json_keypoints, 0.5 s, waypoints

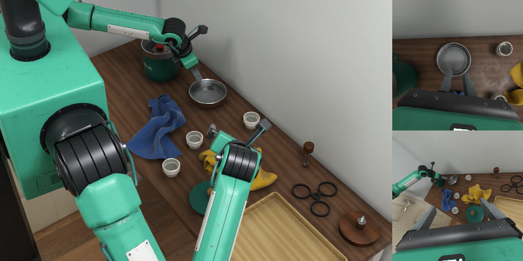R 451 -144 354, 40 75 -54, 64 -64 -43, 110. L 618 364 130, 37 -3 -93, -9 -100 -1, 27. Base. Camera -89 -986 1386, 33 63 -71, 88 -47 -1
{"right": {"points": [403.9, -234.0, 418.7, 410.0, -102.7, 382.0, 492.7, -186.3, 326.6]}, "left": {"points": [573.7, 367.9, 241.9, 615.8, 341.2, 130.2, 620.1, 387.8, 130.5]}, "base": [0.0, 0.0, 0.000]}

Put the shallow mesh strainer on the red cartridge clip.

{"right": {"points": [403.8, -234.4, 418.7, 409.8, -103.0, 382.1, 492.6, -186.6, 326.8]}, "left": {"points": [593.2, 326.8, 199.0, 630.6, 294.1, 87.3, 641.3, 339.6, 87.4]}, "base": [0.1, -0.1, 0.000]}
